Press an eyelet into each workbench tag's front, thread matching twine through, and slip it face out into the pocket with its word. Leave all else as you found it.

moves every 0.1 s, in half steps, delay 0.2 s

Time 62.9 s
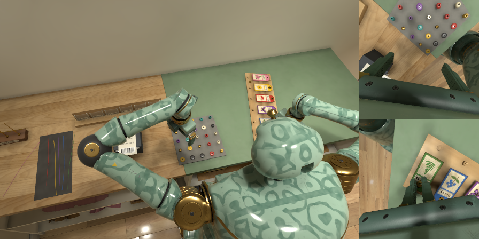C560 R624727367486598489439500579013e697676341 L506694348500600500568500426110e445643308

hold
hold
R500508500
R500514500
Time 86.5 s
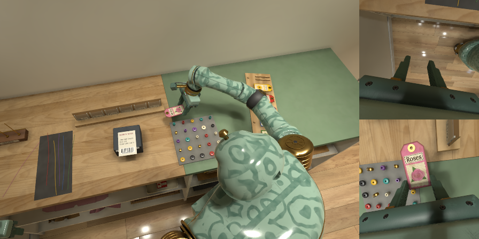C560 R508714391471595490467500594049e590693391 L364713261500600500600500510040e428658227

B502508491
B506520477
B510534460
R496500500 B514546446
B517554436
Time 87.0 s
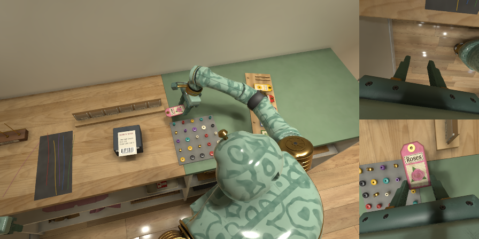C560 R509714392470595491471500596049e590693387 L360712268500600500600500505040e419658233

B519557432
B518557432
B516552438
B514544448
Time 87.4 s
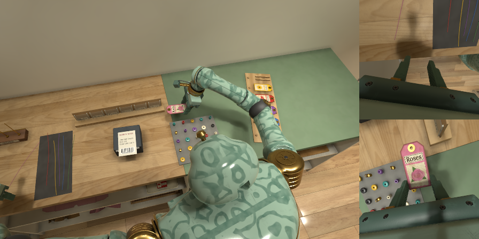C560 R512714393469595497490500599049e591692373 L342713299500600500599500487040e394658255

B510533461
B505518478
hold
hold
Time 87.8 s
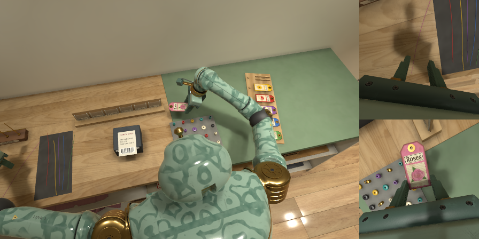C560 R514714394469595501504500600049e590693365 L332713325500600500596500473040e380658271

hold
hold
hold
hold
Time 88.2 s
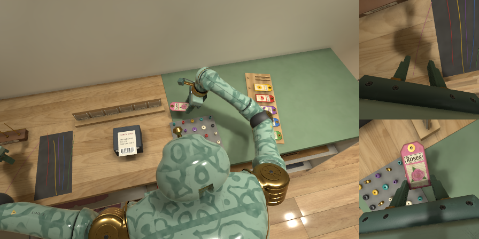C560 R514714394469595501504500600049e590692365 L333713325500600500596500473040e380658270

hold
hold
L497518493500498500470
L495538487500496500500
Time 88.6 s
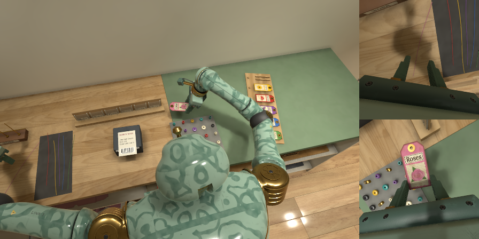C560 R514714394469595501504500600049e590692365 L333713325500600500596500473040e380658270

L492556486500496500500
L493564488500496500500
L496568491
L498562494
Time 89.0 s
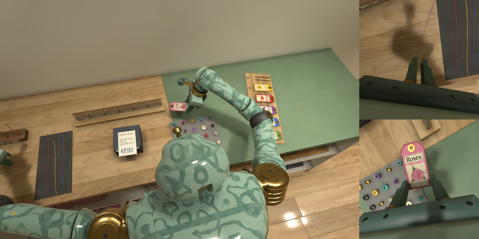C560 R514714394469595501504500600049e590692365 L332722323500600500597500475010e380662270

L499548498
L500534500
L502522499
L502512499
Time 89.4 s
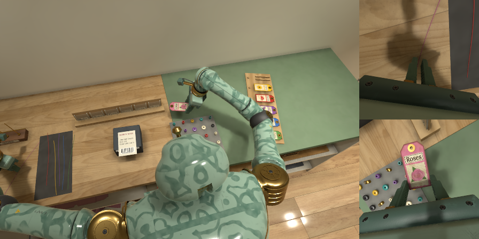C560 R514714394469595501504500600049e590692365 L331733323500600500597499476010e380665270

L500506500
L500504500
hold
hold
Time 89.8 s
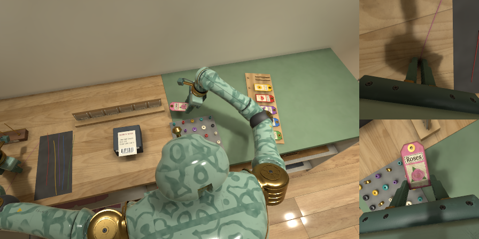C560 R514714394469595501504500600049e590692365 L331737323500600500597500476010e380667271

L501502497500500500490
hold
hold
hold
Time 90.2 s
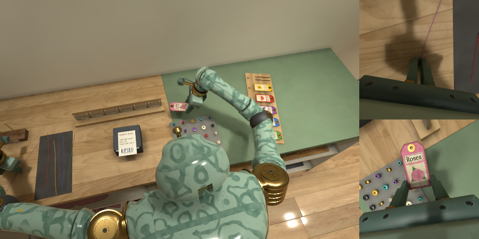C560 R515714394469595501504500600049e590692365 L331737323500600500597500476000e380667271

L500502500
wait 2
R480498499 L500480500
R461496500 L500454500
R440494500 L500426500
R431494500 L501412502
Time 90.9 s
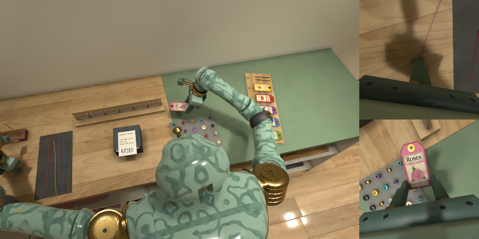C560 R512714394469595501504500600049e587692366 L331734323500600500597500476000e380665270

R437494499 L502412506
R455496501 L504420509
R478498500 L504434511
R493498499 L505446513
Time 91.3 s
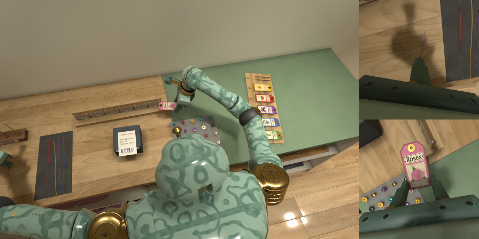C560 R499713395470595501504500600049e575690367 L331717324500600500597500476000e380659270

L505458513
L504464511
L502468506
L501470504
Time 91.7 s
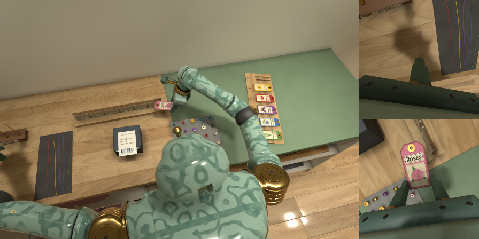C560 R497713395469595501504500600049e574690367 L332707326500600500597500476000e381656272

L503478501
L507484501499498498500
L514484503500496496500
L520482507500496496500
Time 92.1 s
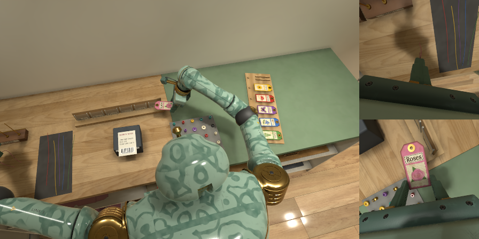C560 R497713395469595501504500600049e574690367 L333701327500600500597500476000e381653274

L533480513500496496500
L546478518499496496500
L561478523499496496500
L572478529500496496500
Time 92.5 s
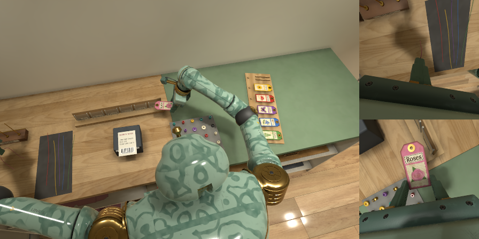C560 R497713395469595501504500600049e575690367 L338697329503600500598497479000e382652273

L582480534500496494500
L590478537500496494500e503484503
L598478540500496494500
L600478540500494494500
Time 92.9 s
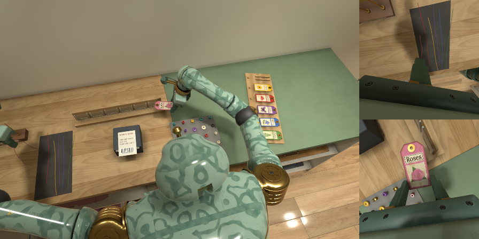C560 R497713395469595501504500600049e575690367 L354693336506600499598494482000e382650272

L603478541
L601478542500496494500
L601478542500496494500
L601478542500496494500
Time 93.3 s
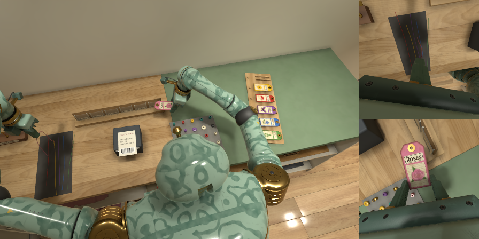C560 R497713395469595501504500600049e574690367 L372689343509600499598491485000e383648274

L603480541500496494500
L603480541500494494500
L601478542500494496500
L601478542500496496500
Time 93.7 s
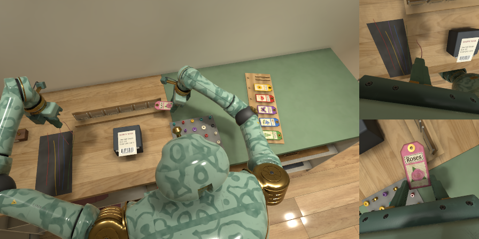C560 R497713395469595501504500600049e574690367 L396684353513599499599487489000e386645284

L601478543500496494500
L601478542500496494500
L601478542500496494500
L600478540500496496500
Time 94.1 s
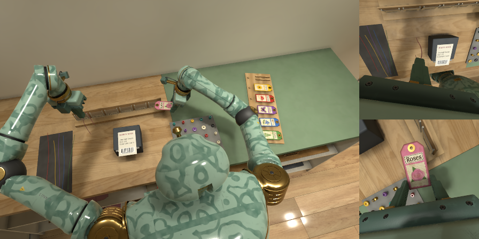C560 R497713395469595501504500600049e574690367 L417680362516599498598484492000e392642296

L601478542500496496500
L598480540502496495500
L595486539500496496500
L590490537
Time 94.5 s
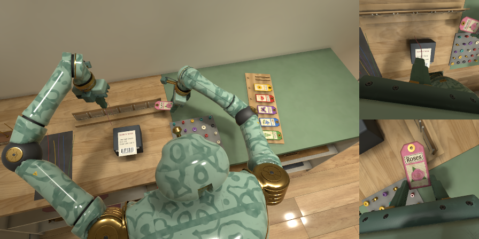C560 R497713395469595501504500600049e574690367 L438676371519598499598481495000e401640308

L584492533501500497500
L575496530
L562498525
L549500519
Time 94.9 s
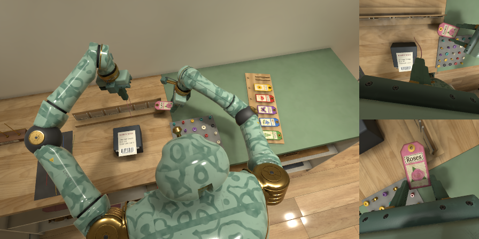C560 R497713395469595501504500600049e574690367 L457674378521598499598479496000e413639318

L533500513
L521498509
L512498504
L507498501
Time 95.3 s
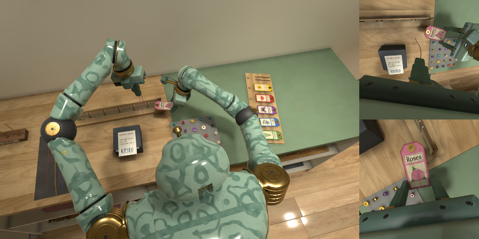C560 R497713395469595501504500600049e574690367 L466674382521598499598479496000e419639322

hold
hold
hold
hold
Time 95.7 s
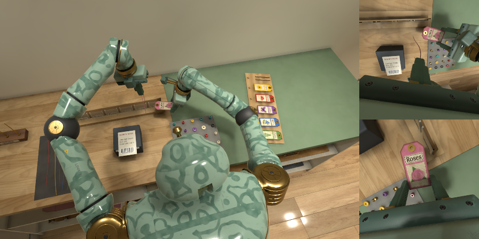C560 R497713395469595501504500600049e575690367 L467674383521598499598479496000e420639323

hold
L501498497
hold
hold
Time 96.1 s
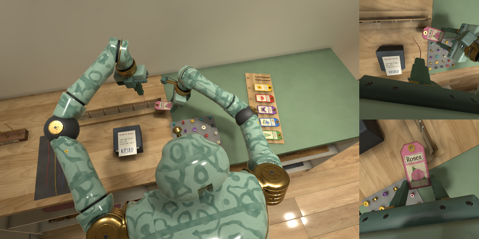C560 R497713395469595501504500600049e575690367 L467674383521598499598479496000e420639323

hold
hold
hold
L501498497
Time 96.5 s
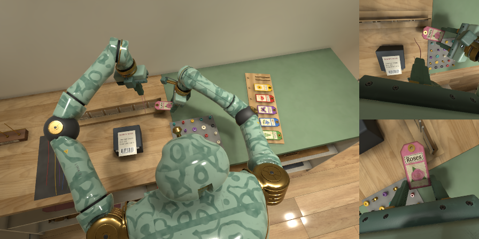C560 R497713395469595501504500600049e575690367 L467674383521598499598479496000e420639323

hold
hold
hold
hold
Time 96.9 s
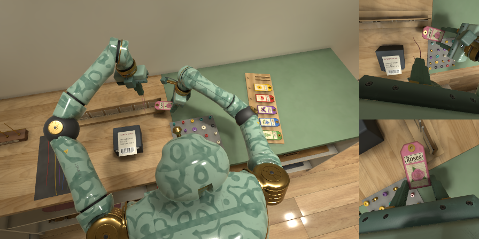C560 R497713395469595501504500600049e575690367 L467674382521598499598479496000e420639323

hold
hold
hold
hold
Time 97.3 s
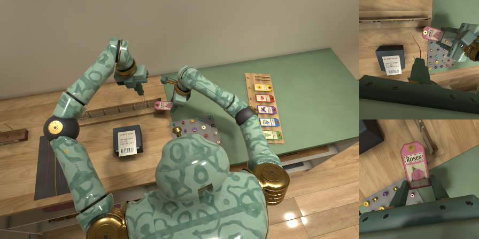C560 R497713395469595501504500600049e575690367 L467674382521598499598479496000e420639323

hold
hold
hold
hold
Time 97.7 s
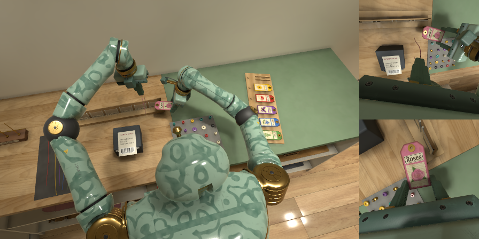C560 R497713395469595501504500600049e575690367 L467674382521598499598479496000e420639323

hold
hold
hold
hold
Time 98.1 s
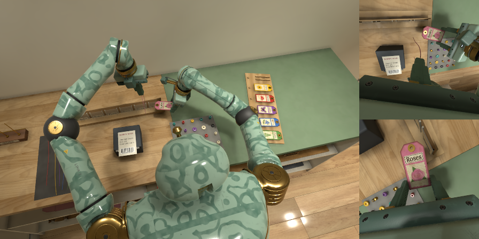C560 R497713395469595501504500600049e575690367 L467674382521598499598479496000e420639323

hold
hold
hold
hold
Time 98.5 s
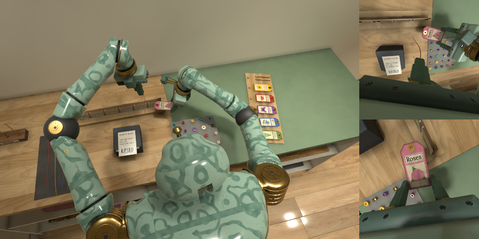C560 R497713395469595501504500600049e575690367 L467674382521598499598479496000e420639323

hold
hold
hold
hold
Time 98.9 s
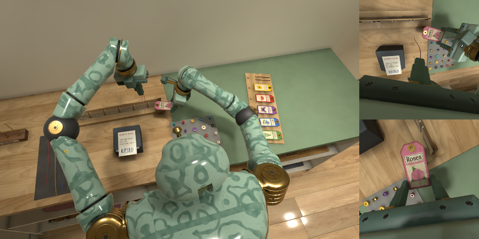C560 R497713395469595501504500600049e575690367 L467674382521598499598479496000e420639323

hold
hold
hold
hold
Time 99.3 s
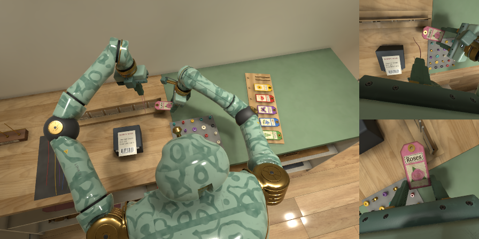C560 R497713395469595501504500600049e575690367 L467674382521598499598479496000e420639323

hold
hold
hold
hold
hold
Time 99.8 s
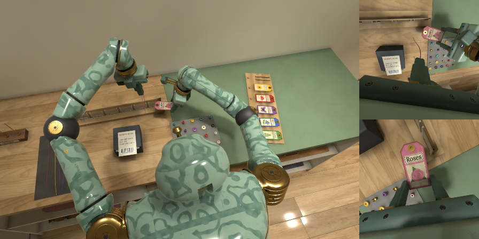C560 R497713395469595501504500600049e575690367 L467674382521598499598479496000e420639323

hold
hold
hold
R483496490
R462494481e468502500
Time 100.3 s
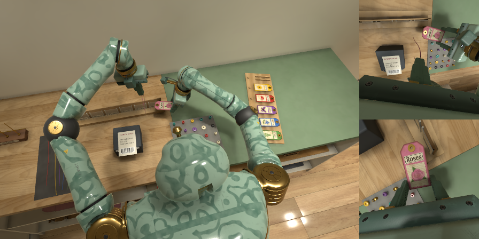C560 R497713395469595501504500600049e575690367 L467674382521598499598479496000e420639323

R451492474
R454492476
R467490481
R480490488
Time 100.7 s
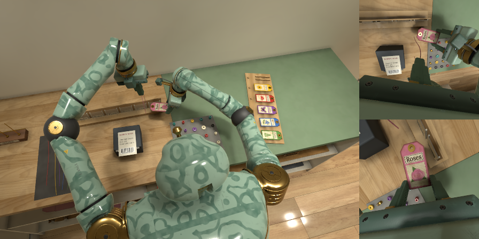C560 R489712391469595501504500600049e567689367 L467674382521598499598479496000e420639323

R491490495
R497492499
R498488501
R498482501
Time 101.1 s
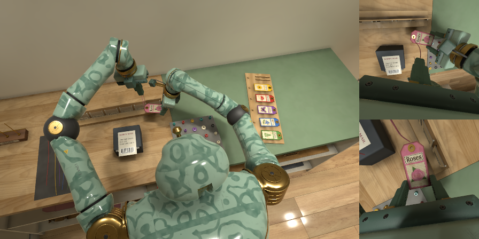C560 R486710389469595501504500600049e565688368 L467674382521598499598479496000e420639323

R497478503
R497476503
R497476503
R496478501 L499500498
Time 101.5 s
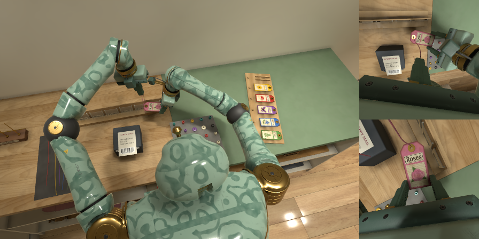C560 R485707390469595501504500600049e564686368 L467674382521598499598479496000e420639323

R496482501 L499506498501500497500
R498486501 L500516500500500494500
L500530500499500486500
L501542502499500481500
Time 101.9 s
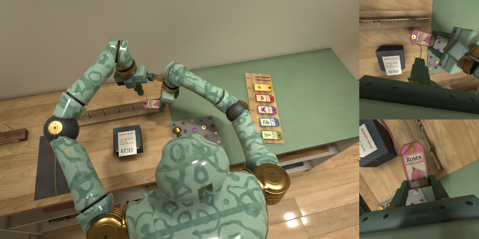C560 R484702390469595501504500600049e563682369 L467675382522597499597478496000e418641323

R500504500501500508500 L500552504499500477500
R497510499500500517500 L500556506499500475500
R497518499500500528500 L501554508499500481500
R496520500502498536500e531584475 L499546509501498491500
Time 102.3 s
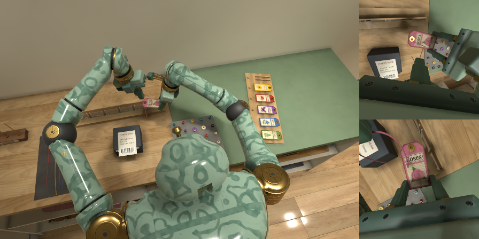C560 R484703391466594502504500600049e565685368 L467684383536593498593464496000e413652322

R496520500501500540500 L501534508
R495518498501500534500 L500524504502500499500
R497510499502500521500 L501512502
hold
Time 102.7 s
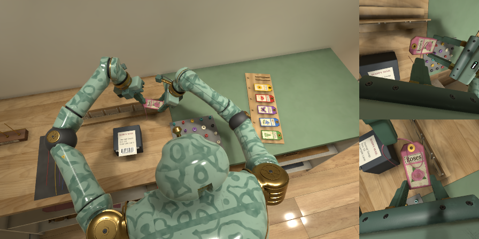C560 R483707391443582502504500600049e571701363 L467693385542591498591458497000e411658323

hold
hold
hold
hold
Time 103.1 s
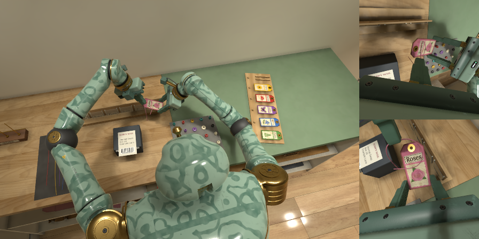C560 R483708391438579502503500600049e571703362 L467694385542591499591458497000e411658323

hold
hold
hold
hold
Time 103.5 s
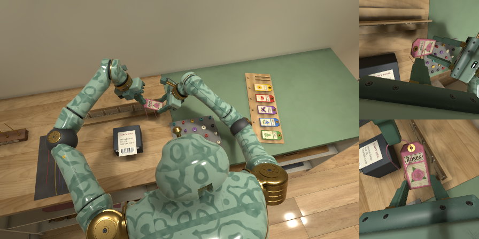C560 R483708391438579502503500600049e571703362 L467694385542591499591458497000e411658323

hold
hold
hold
hold
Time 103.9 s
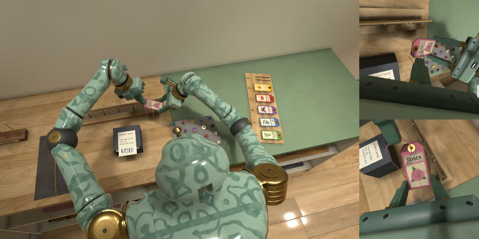C560 R483708391438579502503500600049e571703362 L467694386542591499591458497000e411658323

hold
hold
hold
hold
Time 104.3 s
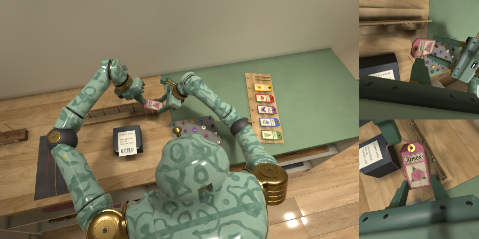C560 R483708391438579502503500600049e571703362 L467694386542591499591458497000e411658323

hold
hold
hold
hold
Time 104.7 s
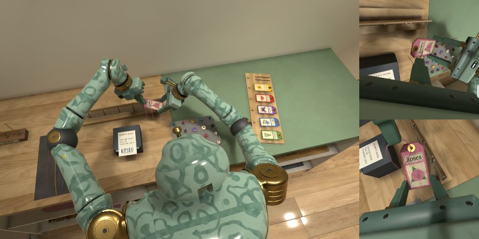C560 R483708391438579502503500600049e571703362 L467694386542591499591458497000e411658323

hold
hold
hold
hold
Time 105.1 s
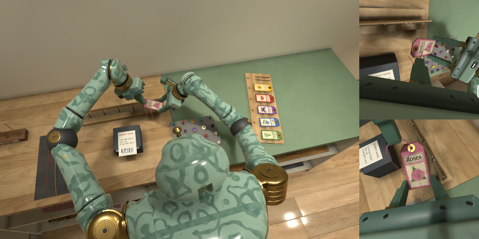C560 R483708391438579502503500600049e571703362 L467694386542591499591458497000e411658323

hold
hold
hold
hold
